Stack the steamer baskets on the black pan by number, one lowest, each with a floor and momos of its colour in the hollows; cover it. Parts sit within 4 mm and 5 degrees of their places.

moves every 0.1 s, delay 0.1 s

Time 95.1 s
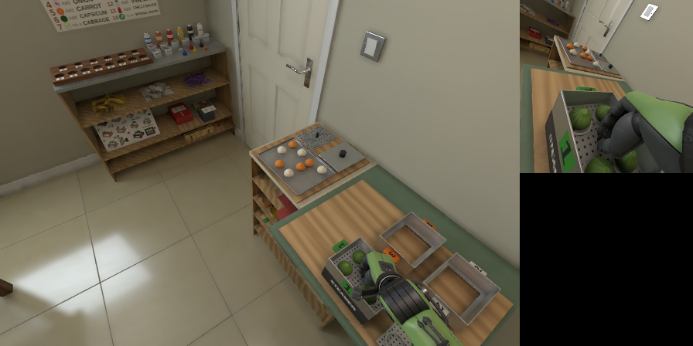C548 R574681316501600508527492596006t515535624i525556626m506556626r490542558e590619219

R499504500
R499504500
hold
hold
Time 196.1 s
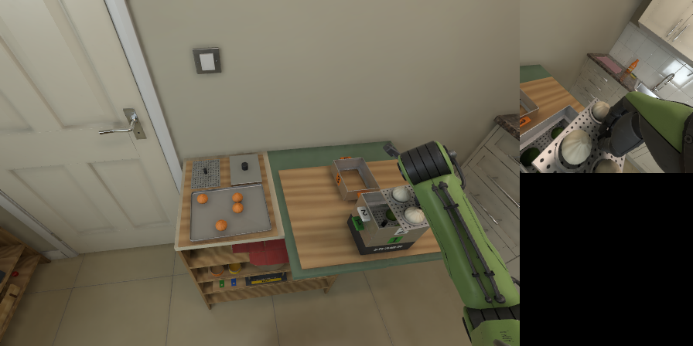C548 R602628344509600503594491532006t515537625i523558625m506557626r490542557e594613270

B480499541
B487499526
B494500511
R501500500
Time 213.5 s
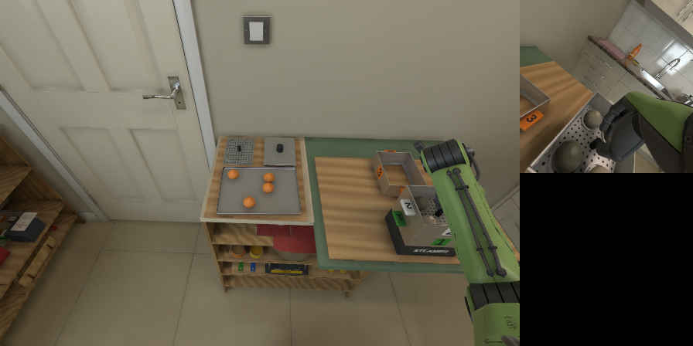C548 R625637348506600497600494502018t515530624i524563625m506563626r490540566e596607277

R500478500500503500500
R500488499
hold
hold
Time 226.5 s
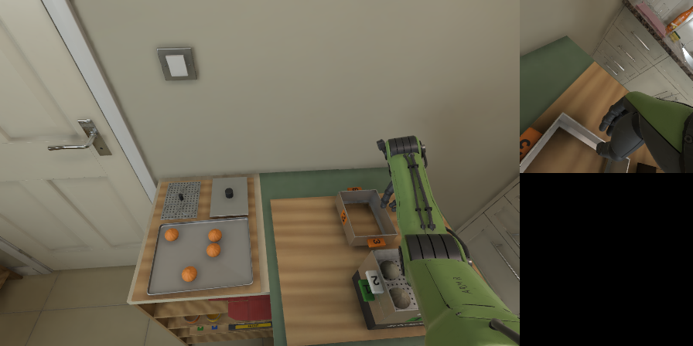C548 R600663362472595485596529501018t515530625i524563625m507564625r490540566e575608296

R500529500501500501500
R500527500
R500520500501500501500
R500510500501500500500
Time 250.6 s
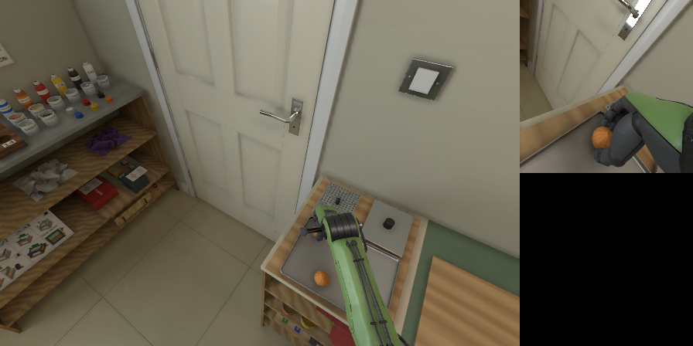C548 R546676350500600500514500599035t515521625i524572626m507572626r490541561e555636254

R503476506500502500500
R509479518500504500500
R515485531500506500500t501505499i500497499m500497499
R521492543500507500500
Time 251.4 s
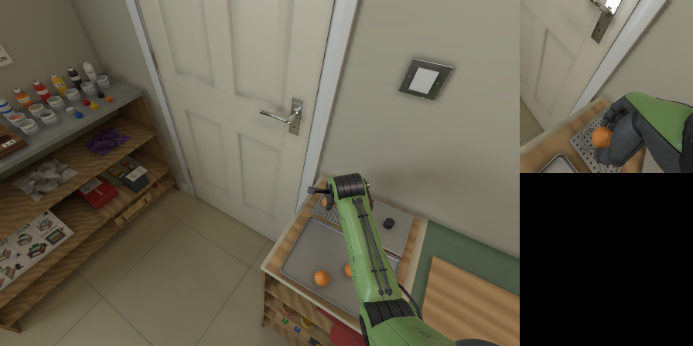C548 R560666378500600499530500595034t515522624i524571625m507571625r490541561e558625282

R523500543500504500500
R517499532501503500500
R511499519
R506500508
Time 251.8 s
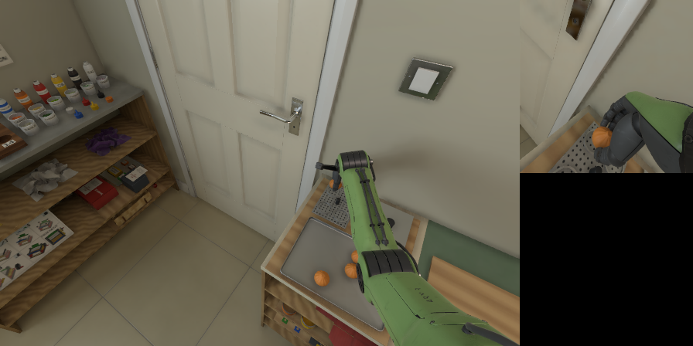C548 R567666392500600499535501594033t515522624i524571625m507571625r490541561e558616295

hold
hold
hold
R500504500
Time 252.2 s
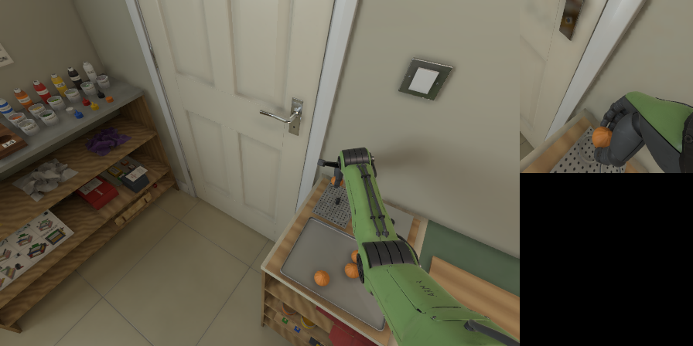C548 R568666393500600500534500594033t515522624i524571625m507571625r490541561e558615296

R500509500
R500514500500499500500
R500516500
R500516500500499500500
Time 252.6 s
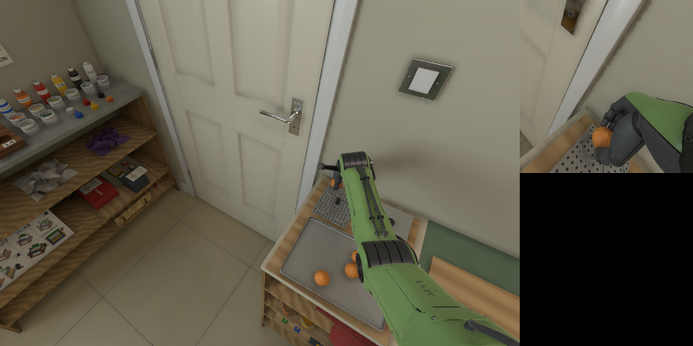C548 R568672393500600500534500594033t516522624i524571625m507571625r490541561e557615296

R500515499500499500500
R500513499
R500510499500499500500t500503500i499499500
R500505500t500501500i500499500m500499500
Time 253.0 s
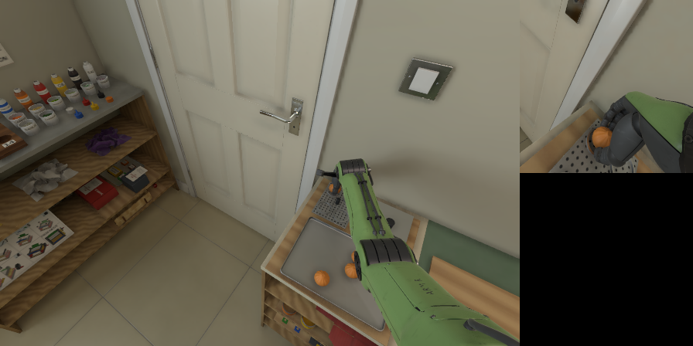C548 R568677393500600500532500595034t515522624i524571625m507571625r490541561e557614297

Rt500499500i500501500m500501500
Rt500498500i500502500m500503500
Rt500497500i500503500m500503500
Rt500498500
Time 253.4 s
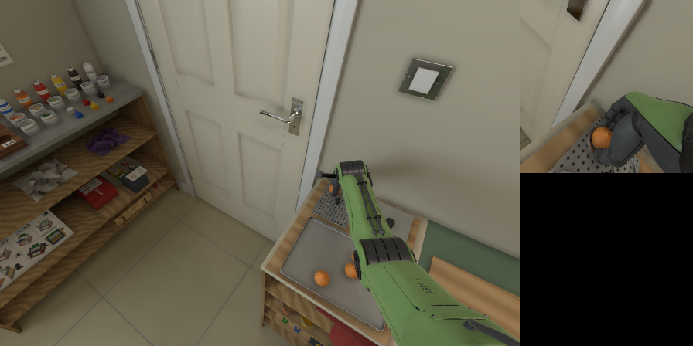C548 R568677393500600500532500595038t515520624i524573625m507573625r490541561e557614297

R500500500m500502500r500500501
Ri500501500r500499503
Rr500499504
hold
Rr500500502
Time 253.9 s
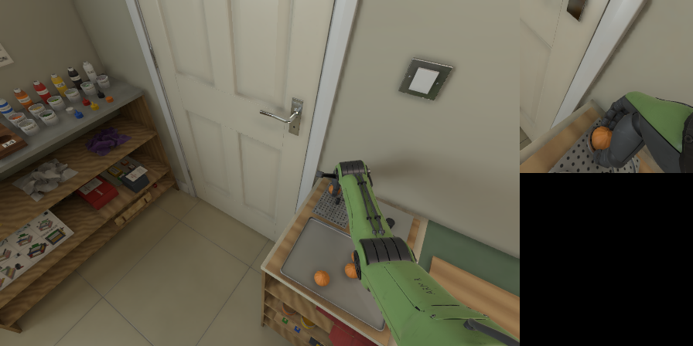C548 R568677393500600500532500595041t515519624i524574625m507575625r490540565e557614297

hold
hold
R500494500t500497500i500503500m500502500
R500487500501501500500
R500481500
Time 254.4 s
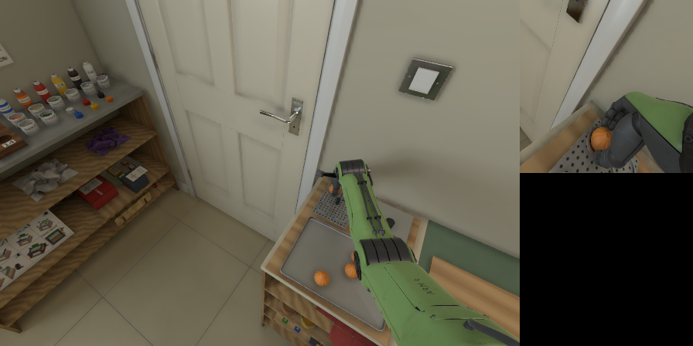C548 R568674393500600501533499594045t515516624i524577625m507577625r490540566e557615297

R500480498501501500500
R498482496
R496485490
R492489477499500499500
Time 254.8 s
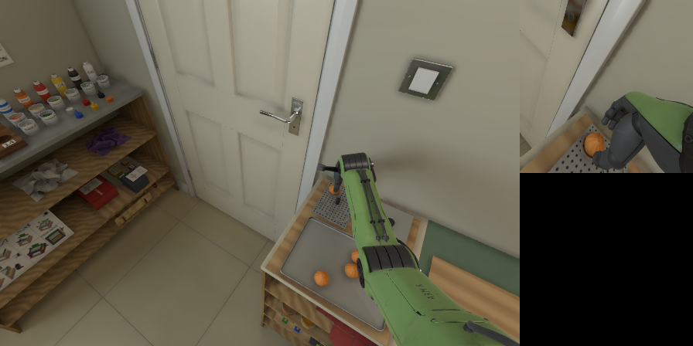C548 R567667390501600501534498594046t515516624i524577625m507577625r490540566e558617293

R489491463
R485496453499499500500
R483499449500498500500
R482501447500496500500
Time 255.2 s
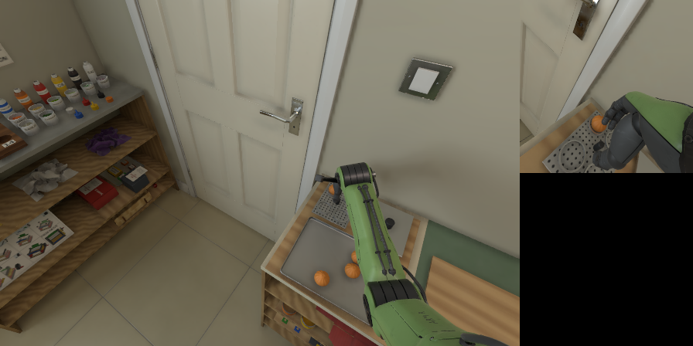C548 R562665373501600501532499595046t515516624i524577625m507577625r490540566e561628277

R482502447499496500500
R482502447499495500500
R482502447500494500500
R482502447500494500500
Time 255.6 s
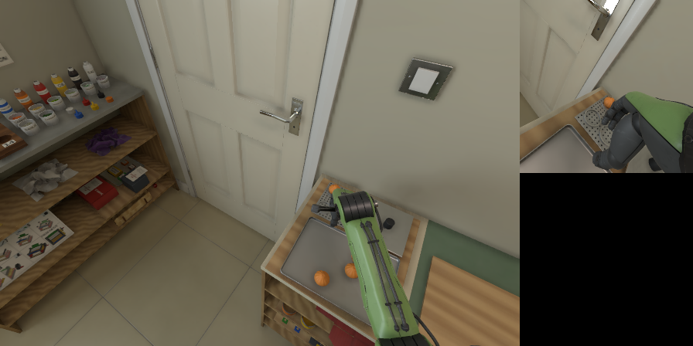C548 R555665351502600502525498597046t515516624i524577625m507577625r490540566e562634256

R482502447499493500500
R482501447499493500500
R482501449499492501500
R483501452499493501500
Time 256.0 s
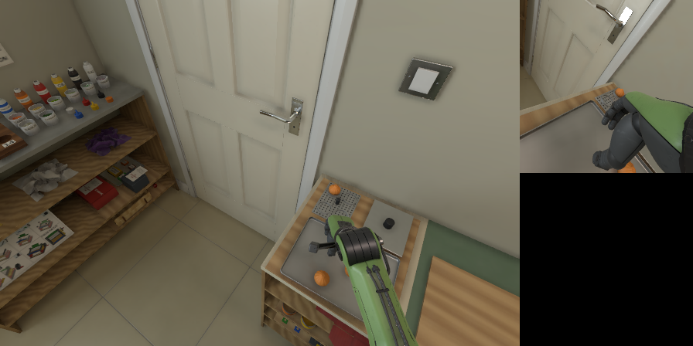C548 R548666329501600501515499599046t515516624i524577625m507577625r490540566e562635235

R485501456499493501500
R489501468499495501500
R493501480499497500500
R496501491
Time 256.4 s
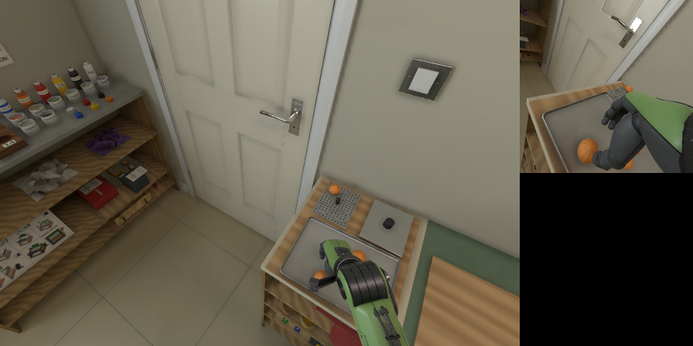C548 R544666314500600500507500600046t515516624i524577625m507577625r490540566e561633221

hold
R499500500500500500500
R499500501
hold
hold
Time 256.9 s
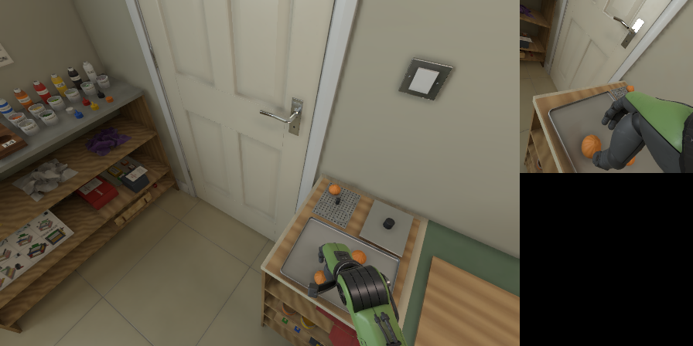C548 R543666314500600500507500600046t515516624i524577625m507577625r490540566e561633220

hold
hold
hold
R499507501
R499515501500499500500
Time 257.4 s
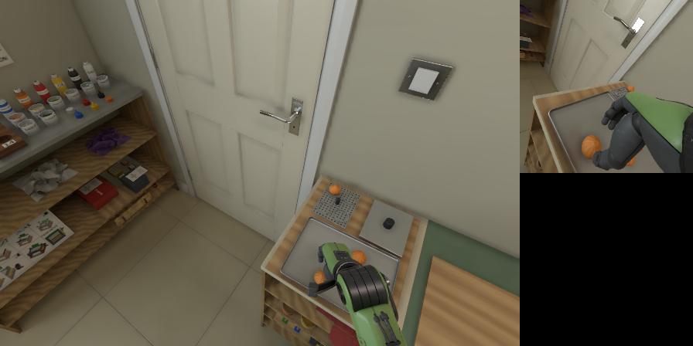C548 R543667314500600500507500600046t515516624i524577625m507577625r490540566e560633220

R500521500
R500523499500499500500
R500521499500499500500
R500516500500499500500
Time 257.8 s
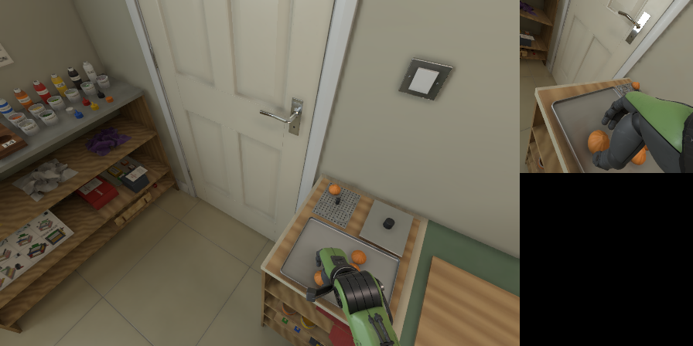C548 R543676314500600500505500600046t515516624i524577625m507577625r490540566e559633219

R500509500
hold
hold
Rt500505500i500496500m500496500
Rt500506500m500495500
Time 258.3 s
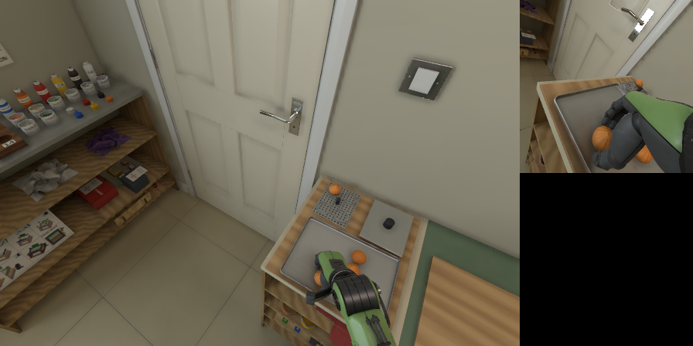C548 R543678314500600500505500600044t515517624i524576625m507576625r490540566e559633218

Ri500495500m500495500
Rt500505500i500496500m500495500
Rt500499500i500496500m499500500
Rt500503499i499500500m499499499
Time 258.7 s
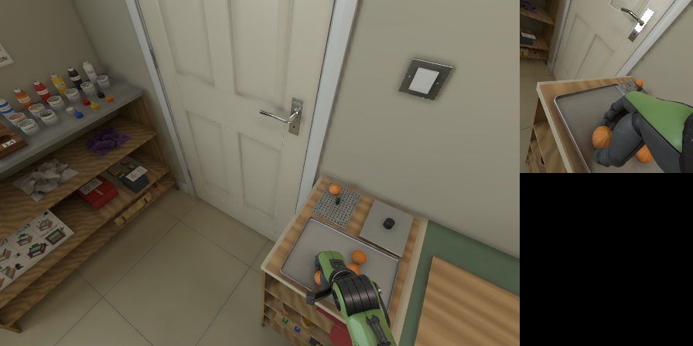C548 R543678314500600500505500600037t515520625i524572625m507572626r490540566e559633218

Rt500505499m500498499r500500498
Rt500506499i500499500m500497499r500500497
Rr500500497
Rr500500497
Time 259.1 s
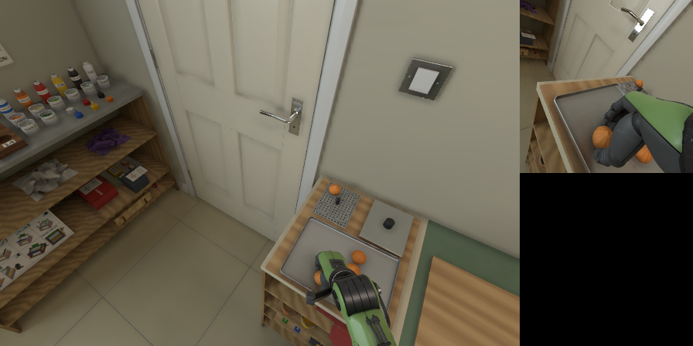C548 R543678314500600500505500600036t515521624i524572625m506572625r490541563e559633218

Rr500501498
R500499500
R500494500
R500487500500501500500
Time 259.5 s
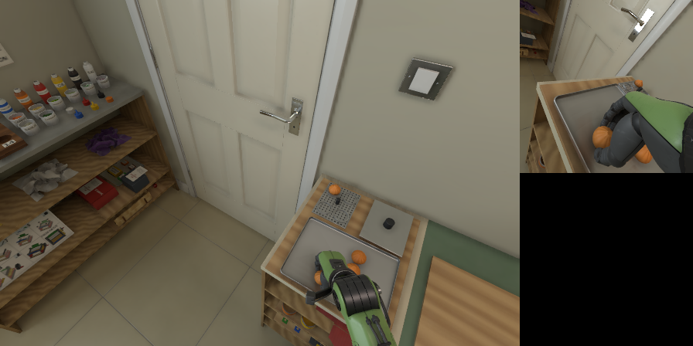C548 R543677314500600500505500600035t515522624i524572625m506572625r490541561e559633218

R500479501501502500500
R501475504501502500500
R507477514501504500500
R513483525501506499500
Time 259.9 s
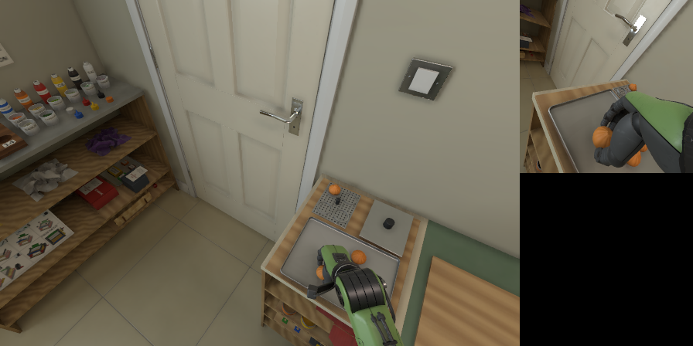C548 R545667318500600502510498599035t515522624i524572625m506572625r490541561e561634222

R519491537500509499500
R524497546499511499500
R526499550499512499500
R527500550500512499500
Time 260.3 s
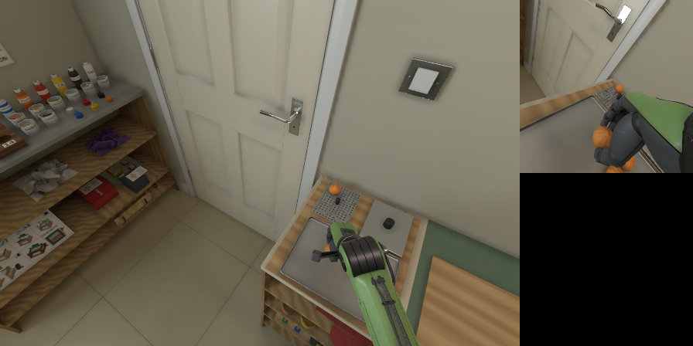C548 R553666334501600500523499597035t515522624i524572625m506572625r490541561e565635240

R527500549500511500500
R527500549500510500500i500498500m500497500
R527500550500509500500
R527500550500509500500
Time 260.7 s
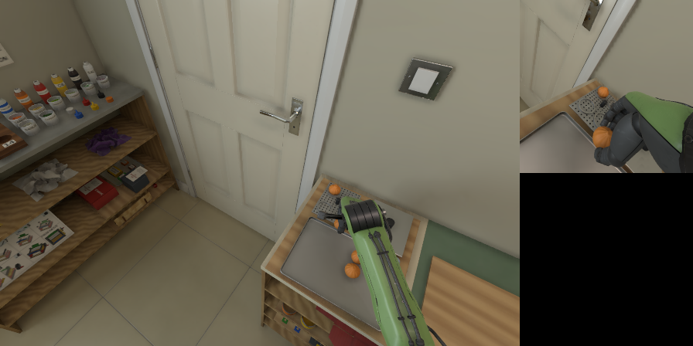C548 R564666355501600499538500593034t515522624i524571626m506571625r490541561e567632261

R528500549501508500500
R527500548501506500500
R526500546501505500500
R523499541500504500500
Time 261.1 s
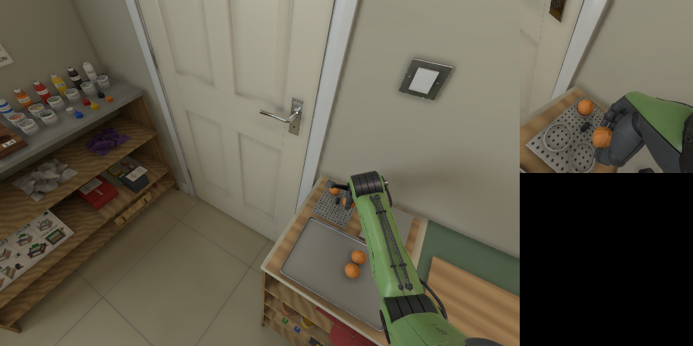C548 R575667375500600499547500588034t515522624i524571626m506571625r490541561e566624280

R517499530500503500500
R511500518501501500500
R506500507
hold
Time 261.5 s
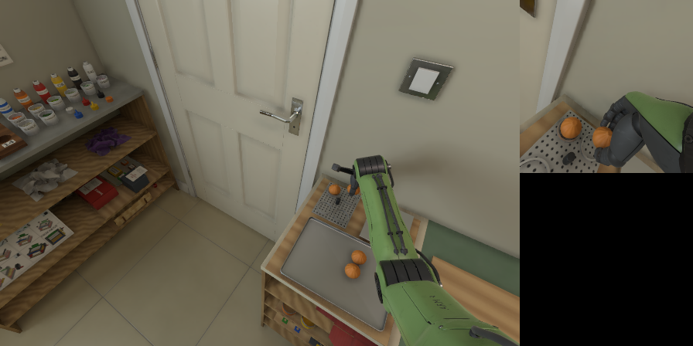C548 R580667384500600499549501587034t515522624i524571626m506571625r490541561e566618289

R501499500
hold
R500501500
R500507500
R499514500500499500500
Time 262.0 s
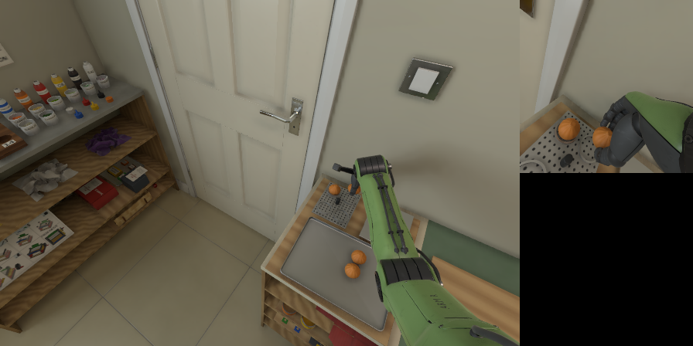C548 R580667385500600500549500587034t515522624i524571626m506571625r490541561e566618289

R499518500500498500500
R499519500500498500500
R500518500500498500500
R500515500
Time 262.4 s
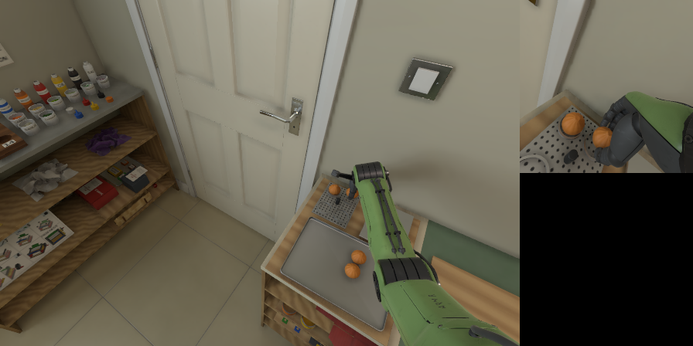C548 R580675385500600500547500588034t515522624i524571626m506571625r490541561e564618290

R500508500t500501500m500499500
Rt500499500i500501500m500501500
Rt500498500i500503500m500502500
Rt500497500i500503500m500503500
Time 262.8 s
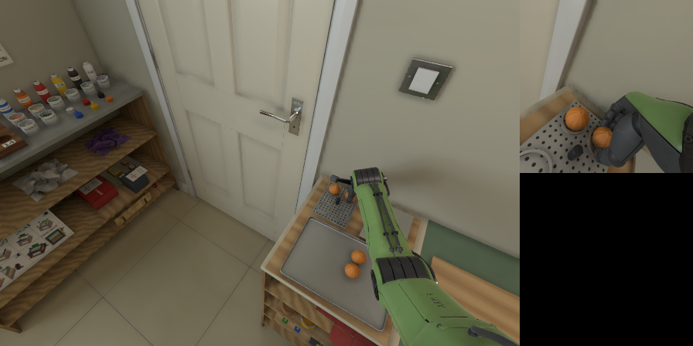C548 R580678385500600500546500589036t515521624i524572626m506572626r490541561e564618290

hold
Rt500499500i500502500m500502500r500500502
Rr500499503
Rr500499504
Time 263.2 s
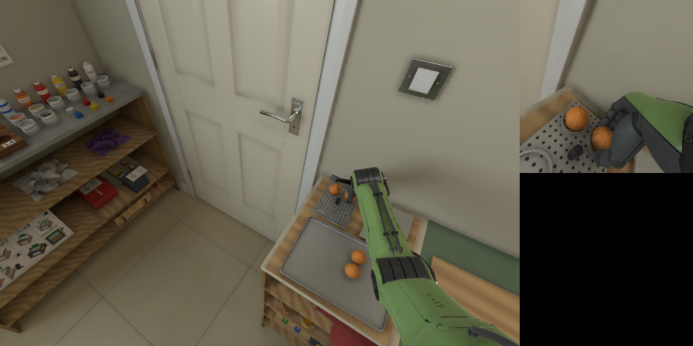C548 R580678385500600500546500589041t515519624i524575626m506575626r490541563e564618290

hold
hold
R499494500500499499500t500497501i500502500m500503500r500500501
R499488500500498498500t500497501
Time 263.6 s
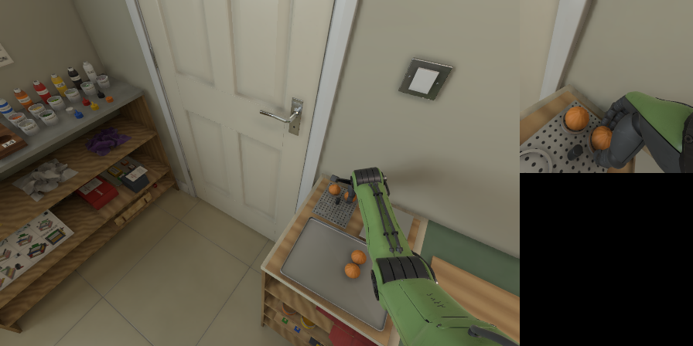C548 R580677385500600500546500589042t515518624i524576626m506576626r490540565e564618290

R499482500500497497500t500498500
R499480499500497497500
R499482496500497497500
R498486491499498497500
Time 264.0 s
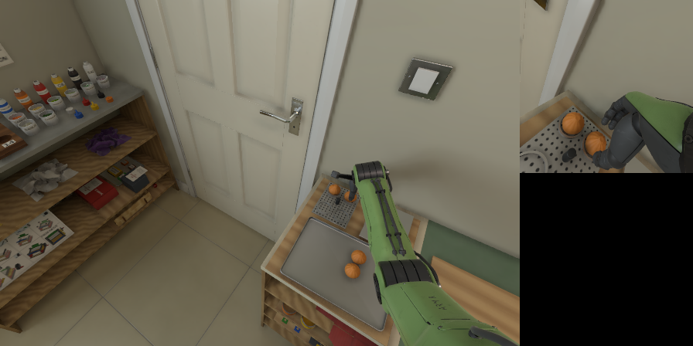C548 R580669384505600500542498591046t515516624i524577626m506578626r490540566e565619288

R496489478498496496500
R494491465497494494500
R493495454496492493500
R492498450497490492500
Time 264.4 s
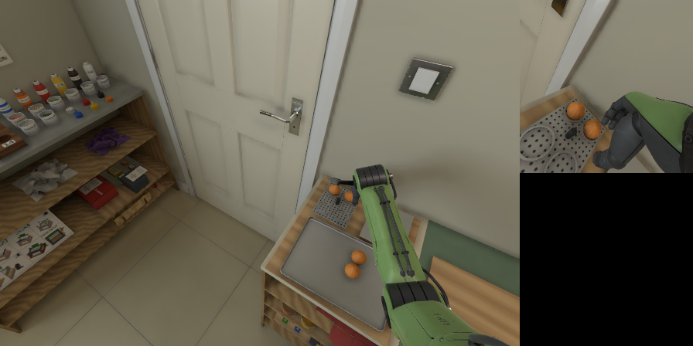C548 R578665371512599497534498594046t515516624i524577626m506578626r490540566e569625276

R490501448497488492500
R490502447497487492500
R490502447498486492500
R491502448498486492500
